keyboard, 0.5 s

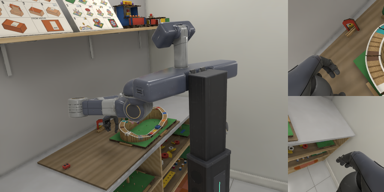R 413 553 1529, 0 100 0, -3 0 100, 96, tips 15 -12 123, 21 106 124, 4 106 125, -13 107 122, -28 104 102. L -245 594 1320, -3 100 -6, 82 0 -57, 42, tips 15 -18 124, 24 -75 125, 6 -75 125, -9 -41 66, -21 -39 60. Base. Camera 725, -2 28 96, 100 8 0

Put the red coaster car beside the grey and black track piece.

R> s1 L> a97 f8 s74 i2 e2 l1 x1
